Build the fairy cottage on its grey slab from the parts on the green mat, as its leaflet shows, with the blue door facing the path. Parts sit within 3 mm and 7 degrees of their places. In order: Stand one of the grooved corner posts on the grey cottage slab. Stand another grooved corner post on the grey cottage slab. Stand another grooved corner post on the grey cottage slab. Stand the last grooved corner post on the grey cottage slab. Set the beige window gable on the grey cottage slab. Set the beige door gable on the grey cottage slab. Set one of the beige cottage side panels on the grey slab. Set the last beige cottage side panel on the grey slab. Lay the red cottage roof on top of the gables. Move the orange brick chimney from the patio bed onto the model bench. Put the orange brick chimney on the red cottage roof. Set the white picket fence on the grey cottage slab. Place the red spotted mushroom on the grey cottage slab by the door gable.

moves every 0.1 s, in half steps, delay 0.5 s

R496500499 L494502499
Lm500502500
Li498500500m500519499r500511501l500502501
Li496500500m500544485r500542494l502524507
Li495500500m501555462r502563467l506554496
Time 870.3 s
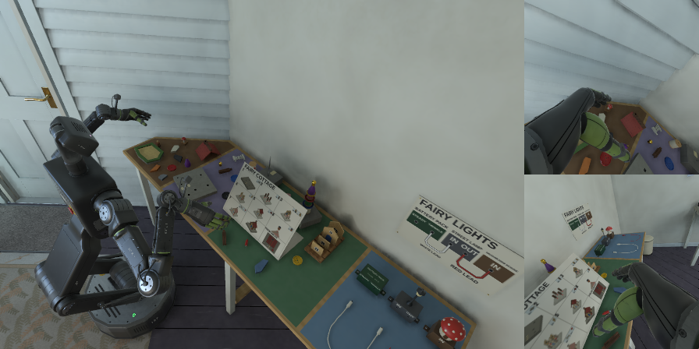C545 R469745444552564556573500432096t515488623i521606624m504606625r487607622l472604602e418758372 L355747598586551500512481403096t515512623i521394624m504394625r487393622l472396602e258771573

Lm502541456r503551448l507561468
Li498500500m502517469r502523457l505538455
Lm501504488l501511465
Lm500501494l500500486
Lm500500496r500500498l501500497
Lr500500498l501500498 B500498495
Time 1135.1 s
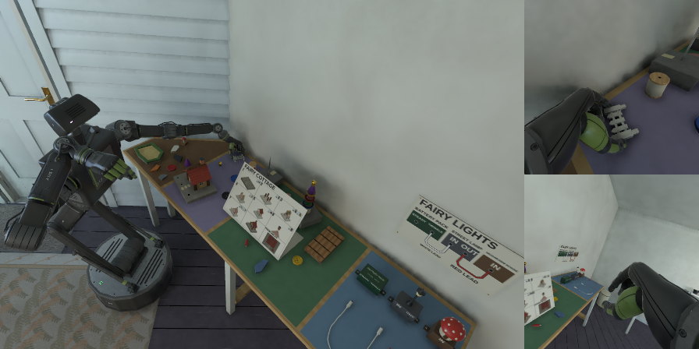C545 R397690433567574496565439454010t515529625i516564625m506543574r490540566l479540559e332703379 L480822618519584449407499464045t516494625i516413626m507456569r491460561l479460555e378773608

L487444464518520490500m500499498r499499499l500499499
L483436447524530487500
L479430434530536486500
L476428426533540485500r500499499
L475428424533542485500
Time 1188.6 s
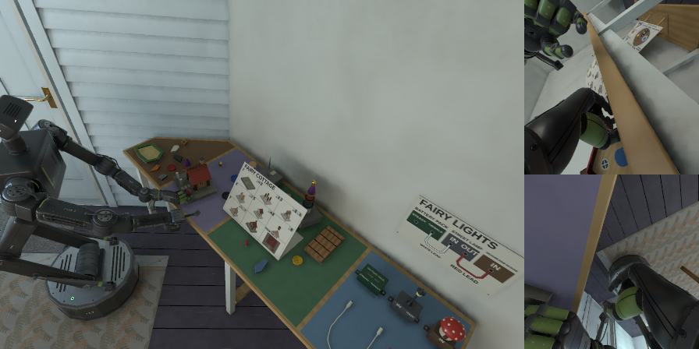C545 R402824490456539581504591459010t515529625i516564625m506543574r490540566l479540559e354759432 L415817527572513568431503572020t515477624i515429625m506456574r490460566l479460560e301796552

L464454499476500525500e503492533
L463444503474500527500
L465440505474500527500
L467438507474500527500
L471442508474500527500
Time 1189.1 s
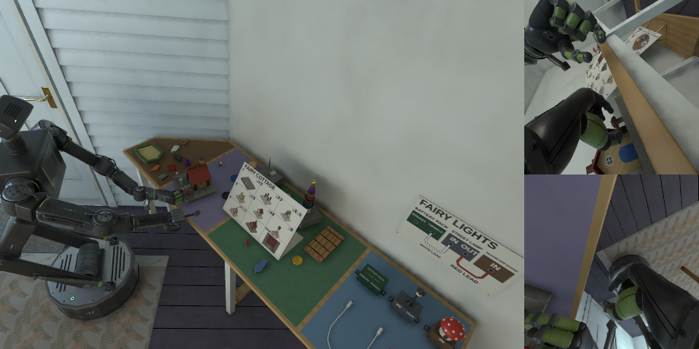C545 R402824490456539581504591459010t515529625i516564625m506543574r490540566l479540559e354759433 L410814524571522567431503572024t515480624i515426625m506456574r490460566l479460560e298798553

L475450504478500523500
L481460503483500518500
L488474502488498512500
L493486503
L496496501498500502500
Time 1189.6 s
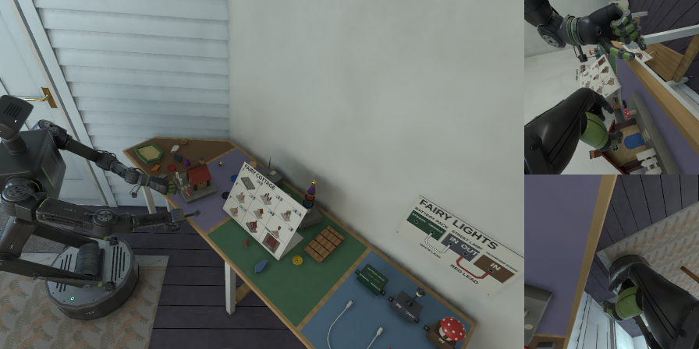C545 R402823490456539581504591459010t515529625i516564625m506543574r490540566l479540559e354759432 L401801524562552558430503572024t515480624i515426625m506456574r490460566l479460560e299795561

hold
L498500502
hold
hold
hold
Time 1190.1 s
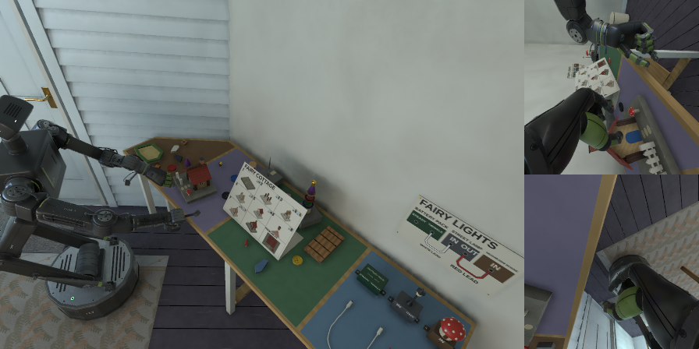C545 R402823490456539581504591459010t515529625i516564625m506543574r490540566l479540559e354759432 L396792524553568550430503571024t515480624i515426625m506456574r490460566l479460560e303791562

hold
hold
hold
hold
hold
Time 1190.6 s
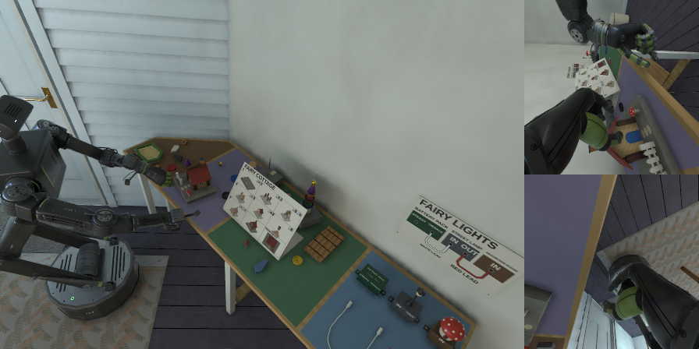C545 R402824490456539581504591459010t515529625i516564625m506543574r490540566l479540559e354759432 L396792524553568550430503571024t515480624i515426625m506456574r490460566l479460560e303791563

hold
hold
hold
hold
hold
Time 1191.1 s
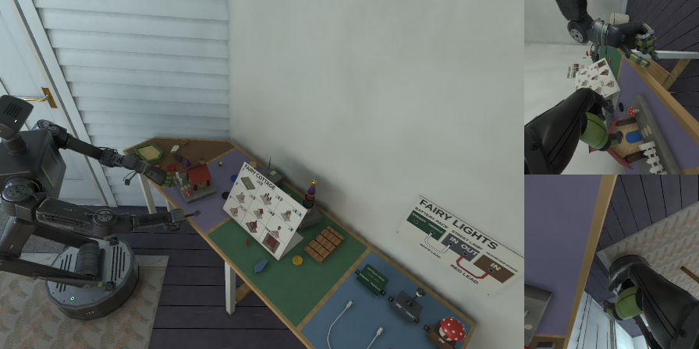C545 R402824490456539581504591459010t515529625i516564625m506543574r490540566l479540559e354759432 L396792524553568550430503571024t515480624i515426625m506456574r490460566l479460560e303791563

done
